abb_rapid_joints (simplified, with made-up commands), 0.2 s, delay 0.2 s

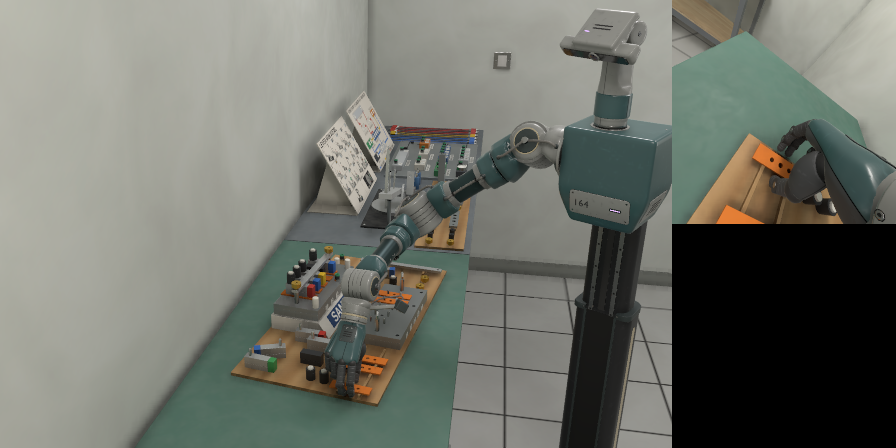R joints 24 49 -35 81 -121 45 171, 570 -303 29, -1 -1 -100, 93 37 -1, 37, tips 15 21 124, 24 73 125, 6 73 125, -10 41 66, -21 39 60. Torso joints 842. Base. Camera 1581 572 959, -69 -62 -38, -67 74 -1
MoveAbsJ [23.9,49.0,-34.6,81.2,-121.4,45.2,170.9], v10, fine, tool0;
g_MoveTo 36.7;
Set_thumb [15.0,21.1,124.5];
Set_index [23.7,72.9,124.9];
Set_middle [6.0,72.8,124.9];
Set_ring [-9.6,40.5,66.3];
Set_little [-21.2,39.4,59.8];
Set_torso [842.3];
Set_base [0.0,0.0,0.0];

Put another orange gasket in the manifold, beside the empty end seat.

MoveAbsJ [23.7,48.6,-34.7,80.3,-121.1,44.6,170.2], v20, fine, tool0;
g_MoveTo 35.1;
Set_thumb [14.9,23.5,124.5];
Set_index [23.7,70.9,125.4];
Set_middle [6.0,70.9,125.4];
Set_ring [-10.1,40.5,66.2];
Set_little [-20.7,39.4,59.8];
